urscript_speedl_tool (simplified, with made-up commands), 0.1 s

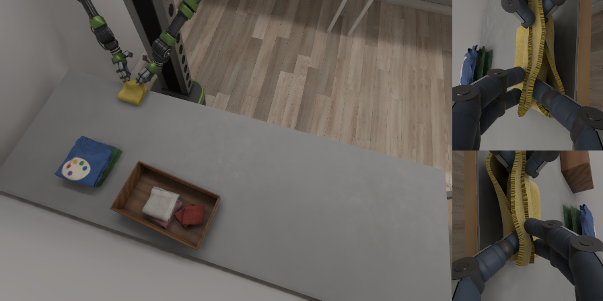R -560 994 791, 30 39 -87, -13 -89 -44, 0, tips 0 -9 147, 12 5 148, -12 11 147. L -477 993 767, -72 39 -57, 13 89 44, 3, tips 0 9 146, 12 -10 149, -12 -11 147. Base. Camera 1835, 1 94 34, 100 -1 0

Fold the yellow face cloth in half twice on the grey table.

right: speedl(in_tool([0.009, -0.031, -0.010, -0.10, 0.02, -0.03]), a=5)
right: rq_move(255)
right: set_thumb([0.000, 0.000, 0.000])
right: set_index([0.000, 0.000, 0.000])
right: set_middle([0.000, 0.000, 0.000])
left: speedl(in_tool([0.006, 0.030, -0.005, 0.10, 0.01, 0.05]), a=5)
left: rq_move(255)
left: set_thumb([0.000, 0.000, 0.000])
left: set_index([0.000, 0.000, 0.000])
left: set_middle([0.000, 0.000, 0.000])
set_base([0.000, 0.000, 0.00])
